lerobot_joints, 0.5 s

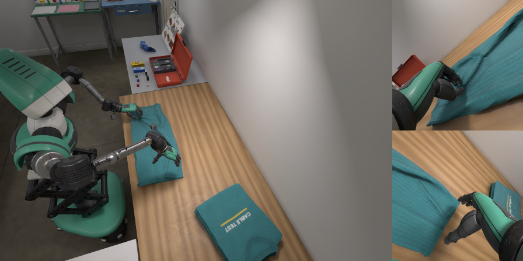R joints -39 136 40 93 107 -57 37, 562 -250 141, -32 0 -95, 95 1 -32, 96, tips 15 -12 123, 21 106 124, 4 106 125, -13 107 122, -28 104 102. L joints 47 78 -65 139 2 -61 83, 471 219 44, 39 2 -92, -92 1 -39, 9, tips 15 -35 125, 21 -58 126, 4 -59 125, -13 -58 121, -28 -60 109. Torso joints 202. Base. Camera 488 -900 1100, 23 63 -74, 95 -30 4
{"right_j1.pos": -38.8, "right_j2.pos": 135.6, "right_j3.pos": 40.4, "right_j4.pos": 93.5, "right_j5.pos": 107.2, "right_j6.pos": -57.0, "right_j7.pos": 36.5, "right_grip.pos": 100, "right_thumb_x.pos": 15.1, "right_thumb_y.pos": -12.1, "right_thumb_z.pos": 123.0, "right_index_x.pos": 21.4, "right_index_y.pos": 106.4, "right_index_z.pos": 124.0, "right_middle_x.pos": 4.0, "right_middle_y.pos": 106.4, "right_middle_z.pos": 125.3, "right_ring_x.pos": -12.9, "right_ring_y.pos": 107.1, "right_ring_z.pos": 121.9, "right_little_x.pos": -28.2, "right_little_y.pos": 104.4, "right_little_z.pos": 102.2, "left_j1.pos": 46.7, "left_j2.pos": 77.8, "left_j3.pos": -65.0, "left_j4.pos": 139.2, "left_j5.pos": 1.5, "left_j6.pos": -60.9, "left_j7.pos": 83.1, "left_grip.pos": 9, "left_thumb_x.pos": 15.4, "left_thumb_y.pos": -34.5, "left_thumb_z.pos": 124.6, "left_index_x.pos": 20.9, "left_index_y.pos": -57.7, "left_index_z.pos": 126.1, "left_middle_x.pos": 4.2, "left_middle_y.pos": -58.9, "left_middle_z.pos": 125.0, "left_ring_x.pos": -12.6, "left_ring_y.pos": -57.8, "left_ring_z.pos": 121.4, "left_little_x.pos": -28.1, "left_little_y.pos": -59.7, "left_little_z.pos": 109.4, "t1.pos": 202.4, "forward.pos": 0.0, "left.pos": 0.0, "turn_left.pos": 0.0}

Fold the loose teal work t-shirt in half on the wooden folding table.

{"right_j1.pos": -38.8, "right_j2.pos": 135.6, "right_j3.pos": 40.4, "right_j4.pos": 93.5, "right_j5.pos": 107.2, "right_j6.pos": -57.0, "right_j7.pos": 36.5, "right_grip.pos": 100, "right_thumb_x.pos": 15.3, "right_thumb_y.pos": -12.4, "right_thumb_z.pos": 122.9, "right_index_x.pos": 21.3, "right_index_y.pos": 106.3, "right_index_z.pos": 124.0, "right_middle_x.pos": 4.0, "right_middle_y.pos": 106.5, "right_middle_z.pos": 125.3, "right_ring_x.pos": -12.9, "right_ring_y.pos": 107.1, "right_ring_z.pos": 122.0, "right_little_x.pos": -28.2, "right_little_y.pos": 104.5, "right_little_z.pos": 102.3, "left_j1.pos": 46.9, "left_j2.pos": 78.1, "left_j3.pos": -64.8, "left_j4.pos": 139.9, "left_j5.pos": 2.3, "left_j6.pos": -61.5, "left_j7.pos": 82.6, "left_grip.pos": 26, "left_thumb_x.pos": 14.9, "left_thumb_y.pos": -27.1, "left_thumb_z.pos": 124.5, "left_index_x.pos": 20.9, "left_index_y.pos": -66.4, "left_index_z.pos": 125.5, "left_middle_x.pos": 4.3, "left_middle_y.pos": -66.0, "left_middle_z.pos": 125.3, "left_ring_x.pos": -12.7, "left_ring_y.pos": -66.5, "left_ring_z.pos": 121.3, "left_little_x.pos": -27.7, "left_little_y.pos": -68.9, "left_little_z.pos": 109.5, "t1.pos": 202.4, "forward.pos": -0.2, "left.pos": 0.0, "turn_left.pos": 0.0}
